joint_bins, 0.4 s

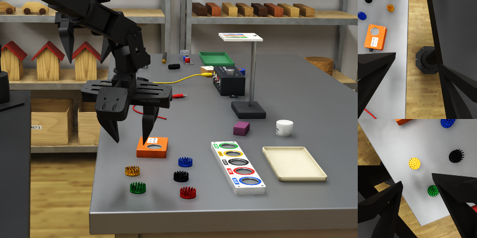R joints 38 5 110 10 53 146, 358 -200 932, 9 24 -97, 92 -38 -1, 46. L joints 46 8 92 30 66 106, 306 83 1025, -15 -51 -85, -94 35 -4, 66. Camera 206 -1199 1263, 22 93 -28, 97 -23 2

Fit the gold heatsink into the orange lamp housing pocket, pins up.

130 134 125 129 127 130 178 128 128 128 128 128 128 255
